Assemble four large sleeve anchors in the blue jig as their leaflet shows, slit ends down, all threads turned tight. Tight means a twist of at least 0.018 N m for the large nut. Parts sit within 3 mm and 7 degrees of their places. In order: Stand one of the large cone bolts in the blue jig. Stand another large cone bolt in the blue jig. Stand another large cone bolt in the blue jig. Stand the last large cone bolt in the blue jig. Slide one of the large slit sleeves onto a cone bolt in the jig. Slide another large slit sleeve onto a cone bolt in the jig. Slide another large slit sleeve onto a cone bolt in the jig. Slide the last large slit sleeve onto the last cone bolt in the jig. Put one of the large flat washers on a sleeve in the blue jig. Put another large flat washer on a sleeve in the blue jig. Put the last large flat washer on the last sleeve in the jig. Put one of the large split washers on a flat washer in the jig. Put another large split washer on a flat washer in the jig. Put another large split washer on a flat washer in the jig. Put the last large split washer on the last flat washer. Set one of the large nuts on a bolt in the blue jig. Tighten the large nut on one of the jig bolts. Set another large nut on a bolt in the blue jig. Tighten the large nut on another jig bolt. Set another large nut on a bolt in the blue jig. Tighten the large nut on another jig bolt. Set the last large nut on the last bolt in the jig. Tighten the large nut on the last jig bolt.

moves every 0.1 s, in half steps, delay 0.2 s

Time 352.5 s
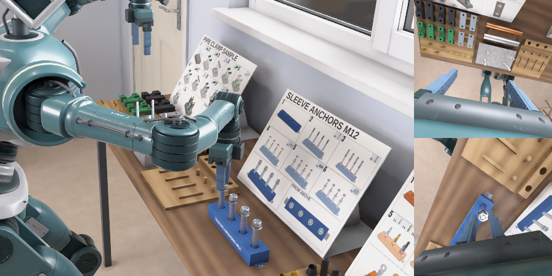C525 R520676553500600500512500599026e494614482 L457621664500600500541500409110e395592696

R500500500502384500500
R500500500502384502500e500494500
R500500500500384502500
R502498500500384500500
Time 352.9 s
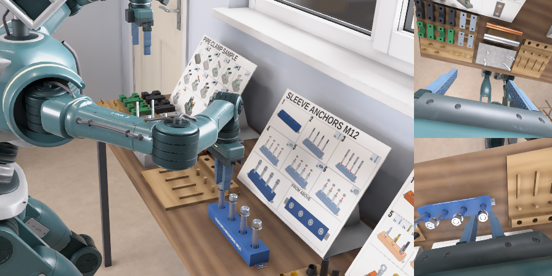C525 R520676553500600500434500575026e494614481 L457621664500600500541500409110e395592696

R500500500500384500500
R500500500500384500500
R500500500502382500500
R500500500502384502500e500496498
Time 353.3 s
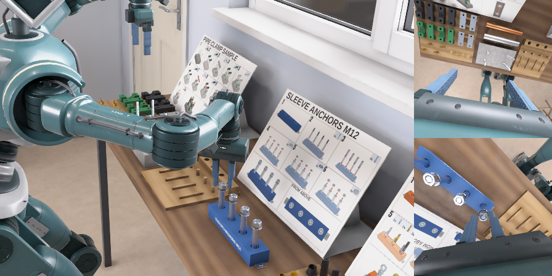C525 R520676553500600500400500501026e494614482 L457621664500600500541500409110e395592696

R500500500500384502500
R500500500500392500500
R500500500500430500500
R500500500500472500500
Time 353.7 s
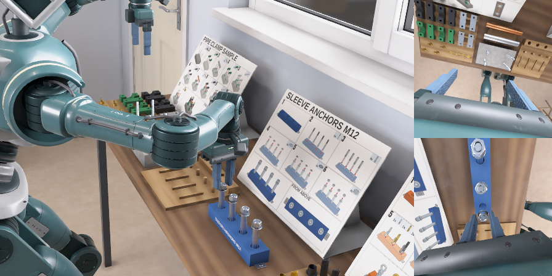C525 R520676553500600500432500427026e494614482 L457621664500600500541500409110e395592696

hold
hold
R500500500500500500474
hold
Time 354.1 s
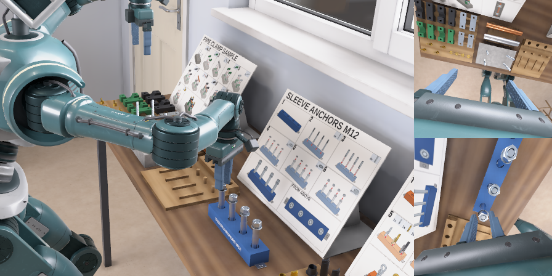C525 R520676553500600500449500414026e494614482 L457621664500600500541500409110e395592696

hold
hold
hold
R500506500
